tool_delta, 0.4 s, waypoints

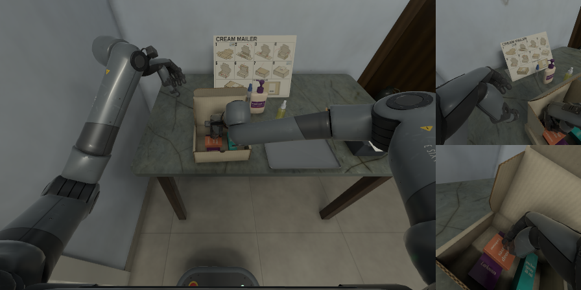R -16 531 499, -18 98 -6, -24 1 97, 0, tips 16 45 122, 24 51 125, 6 47 122, -13 48 118. L -137 336 553, 48 88 2, -9 8 -99, 49, tips 17 -14 124, 27 -80 125, 6 -80 124, -16 -81 121. Base. Head 0 50. Camera 1333, 0 76 65, 100 0 0

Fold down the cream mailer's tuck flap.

R495496519509503502500t506531481i498478489m500494498r499504503 L553453499493456496501t500500500i500500500m500499500r500501500 B500500500 E500499
